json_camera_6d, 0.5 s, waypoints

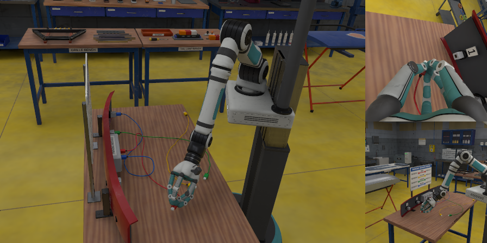R -27 286 1136, -38 88 -28, -77 -14 62, 8, tips 0 -5 145, 11 0 148, 2 8 147, -11 20 146, -20 -9 146. Base. Camera 910, 7 -87 -50
{"arm": {"position": [-0.027, 0.286, 1.136], "rotation": [-0.503, -0.454, -0.736, -0.774, -0.142, 0.617], "gripper": 0.008, "thumb": [0.000, -0.005, 0.145], "index": [0.011, 0.000, 0.148], "middle": [0.002, 0.008, 0.147], "ring": [-0.011, 0.020, 0.146], "little": [-0.020, -0.009, 0.146]}, "base": [0.000, 0.000, 0.000]}

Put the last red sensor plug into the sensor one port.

{"arm": {"position": [-0.051, 0.290, 1.120], "rotation": [-0.640, -0.635, -0.433, -0.339, -0.272, 0.901], "gripper": 0.000, "thumb": [0.000, -0.002, 0.144], "index": [0.005, 0.001, 0.144], "middle": [0.001, 0.002, 0.144], "ring": [-0.011, 0.016, 0.145], "little": [-0.019, -0.006, 0.145]}, "base": [0.000, 0.000, 0.000]}
